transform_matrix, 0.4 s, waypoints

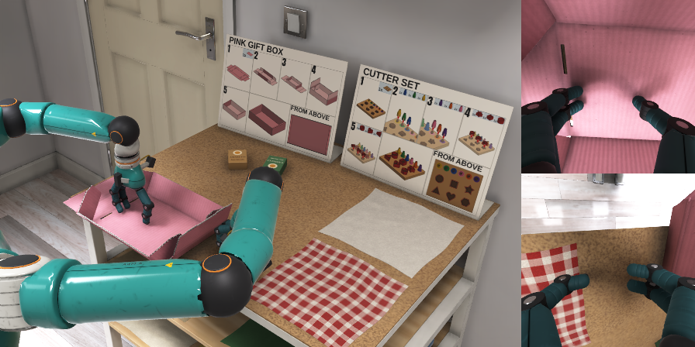R 540 -294 52, 0 29 -96, 0 96 29, 47, tips 0 -32 129, 12 31 131, -12 32 131. L 534 61 18, 0 1 -100, 1 -100 -1, 69, tips 0 44 144, 12 -43 145, -12 -43 145. Base. Camera -197 -973 897, 65 55 -53, 64 -76 0
right matrix: -1.000 -0.001 -0.003 0.540 -0.002 0.956 0.293 -0.294 0.002 0.293 -0.956 0.052; gripper: 0.047; thumb: 0.000 -0.032 0.129; index: 0.012 0.031 0.131; middle: -0.012 0.032 0.131
left matrix: 1.000 0.011 0.001 0.534 0.011 -1.000 0.009 0.061 0.002 -0.009 -1.000 0.018; gripper: 0.069; thumb: 0.000 0.044 0.144; index: 0.012 -0.043 0.145; middle: -0.012 -0.043 0.145
base: 0.000 0.000 0.000

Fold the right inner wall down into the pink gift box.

right matrix: -1.000 -0.001 -0.004 0.541 -0.002 0.956 0.293 -0.293 0.004 0.293 -0.956 0.051; thumb: 0.000 -0.032 0.130
left matrix: 1.000 0.010 -0.004 0.534 0.010 -1.000 0.005 0.061 -0.004 -0.005 -1.000 0.035; gripper: 0.074; thumb: 0.000 0.048 0.146; index: 0.012 -0.044 0.147; middle: -0.012 -0.043 0.147
